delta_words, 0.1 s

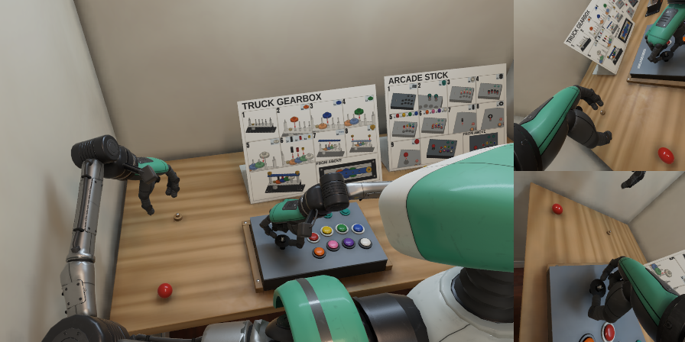R 46 718 612, 0 100 0, -87 0 49, 19, tips 17 23 107, 17 69 108, 7 45 63, -10 42 56, -22 41 51. L -231 590 628, 0 100 -1, -50 -1 -87, 53, tips 15 -13 124, 24 -80 125, 7 -81 126, -10 -41 66, -21 -39 59. Base. Camera 789, -1 63 78, 100 2 0

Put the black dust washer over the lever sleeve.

R down 11 near 1 close 15t500507498i501492497m500500500r500500500l501499501 L right 0 open 1t500500500i500500500m500500500r500500499l501500499
